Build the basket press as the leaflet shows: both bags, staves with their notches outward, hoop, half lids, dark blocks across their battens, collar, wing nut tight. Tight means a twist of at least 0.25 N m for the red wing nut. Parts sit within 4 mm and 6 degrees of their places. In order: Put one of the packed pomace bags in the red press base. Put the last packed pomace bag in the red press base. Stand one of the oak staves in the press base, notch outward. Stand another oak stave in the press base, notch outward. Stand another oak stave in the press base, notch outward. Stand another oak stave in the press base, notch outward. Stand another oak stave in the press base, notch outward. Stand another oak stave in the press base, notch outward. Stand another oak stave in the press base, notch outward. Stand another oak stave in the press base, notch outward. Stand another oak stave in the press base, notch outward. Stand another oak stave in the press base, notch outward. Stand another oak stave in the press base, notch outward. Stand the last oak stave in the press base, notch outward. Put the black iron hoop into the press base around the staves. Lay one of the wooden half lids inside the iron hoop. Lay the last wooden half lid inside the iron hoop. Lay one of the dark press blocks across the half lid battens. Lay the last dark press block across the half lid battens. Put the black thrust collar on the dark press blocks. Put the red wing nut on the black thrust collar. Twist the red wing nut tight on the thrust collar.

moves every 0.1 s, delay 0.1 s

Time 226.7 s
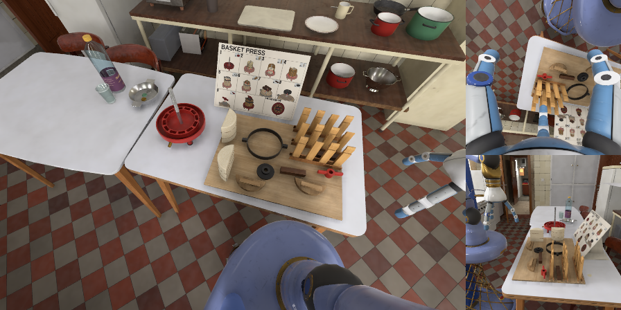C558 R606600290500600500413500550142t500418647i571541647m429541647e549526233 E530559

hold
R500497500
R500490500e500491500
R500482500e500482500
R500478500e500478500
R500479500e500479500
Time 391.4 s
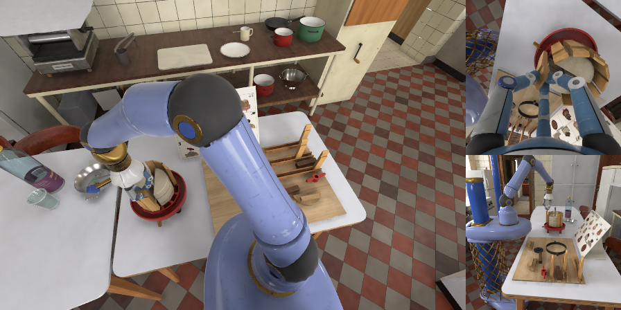C554 R427646323502600493482507598005t500486647i507505644m494506644e492543303 E487554

R501506500
R501503500
R500501500
R500501500
hold
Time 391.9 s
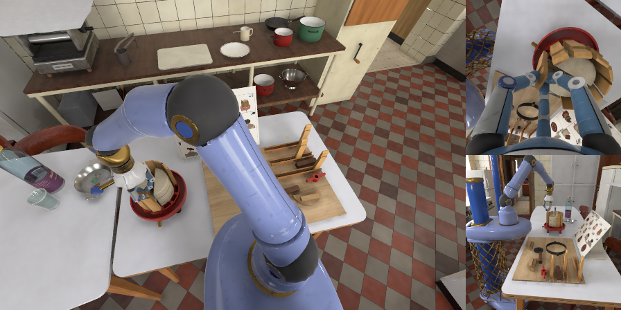C554 R427649324502600494482507598005t500486647i507505644m494506644e491544304 E487554

hold
hold
R500500501500501501500
R500502502
R500504503500501501500
R499504503500501502500
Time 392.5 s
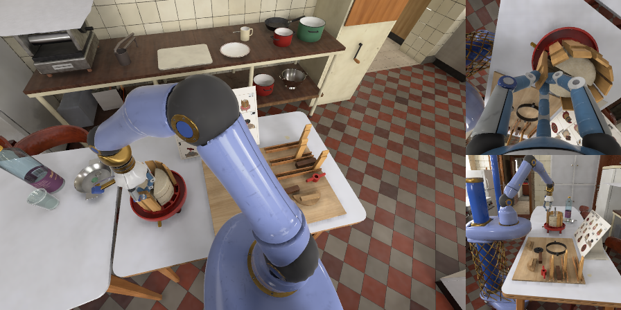C554 R427650324501600494483506598005t500486647i507505644m494506644e491544304 E487554

R500504502
R500505501501501501500
R500505501
R500504501500500500500
R500505501
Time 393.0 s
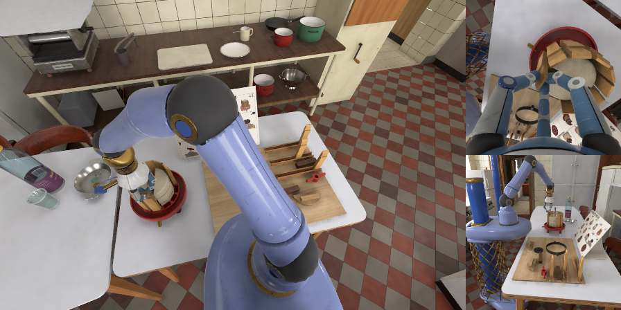C554 R427652325498600494484505599005t500486647i507505644m494506644e491545305 E487554

R500505500
R500505499e500502505
R500505500
R500505500
R501505500
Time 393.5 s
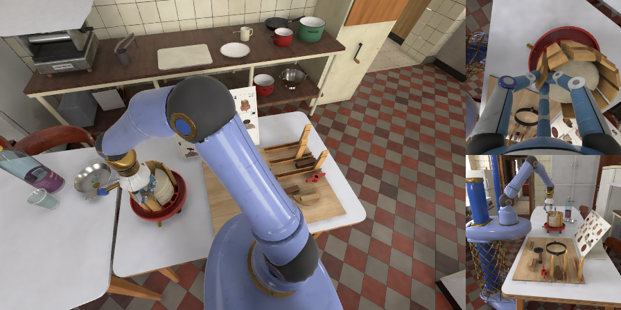C554 R427656325499600494484506599005t500486647i507505644m494506644e490546307 E487554

R501505500
R500505500
R500503500
Rt500520489i498488496m503487496
hold
hold
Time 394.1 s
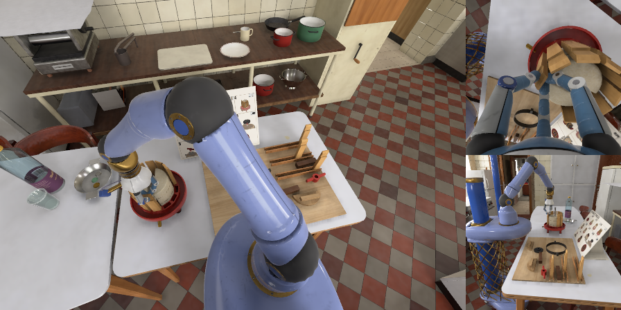C554 R427658325499600494484505599005t500486647i508506644m494506645e489547308 E487554

R500500500
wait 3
Rt500512494i497495498m502492497
Rt500502499i500499500m500499500
Rt500499500i501500500m499500500
Rt500499500i502500500m498501500
Rt500499500i502501500m498501500
Rt500498499i503501500m497501500
Rt500496499i506503501m493503501
Ri507503501m493502501
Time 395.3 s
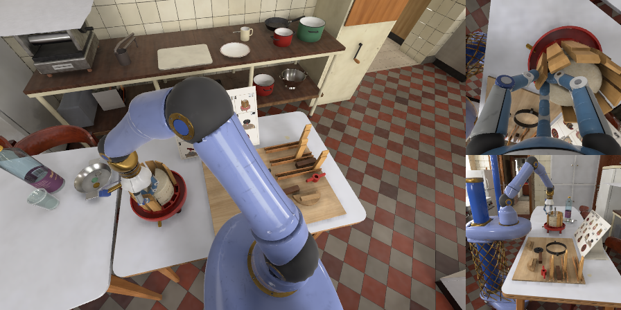C554 R427658325499600494484506599012t500483647i510507645m491508645e489547308 E487554

Rt500499500i505502502
Rm497500501
hold
Rm499500500
Rm499500500
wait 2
R500486500
R501472501
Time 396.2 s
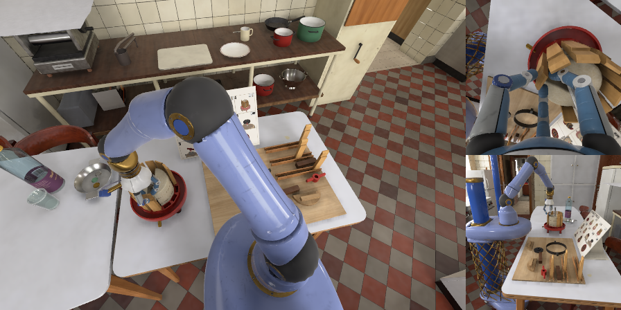C554 R427658325499600494484506599022t500481647i516510647m484509646e489547307 E487554

R509462504
R517459509t500498500i502501500m498501500
R531469516
R543483522500499499500
R550495525i501500500
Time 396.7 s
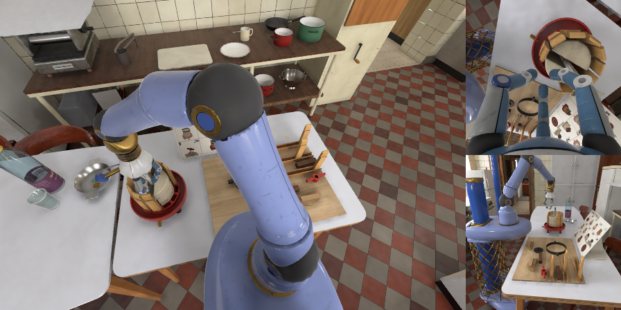C554 R435640329498600494484505599024t500479647i517510647m483510646e501539303 E487554

R553502526501500499500
R553505527
R553506527501499499500
R554507527
R554508526
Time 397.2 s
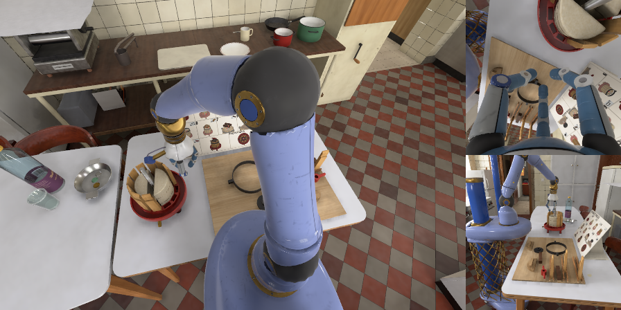C554 R463640344498600496483504598026t500479647i518511647m482510647e514534300 E487554

R554507525501499499500
R554507525
R554507525
R554508525501499499500
R554508524
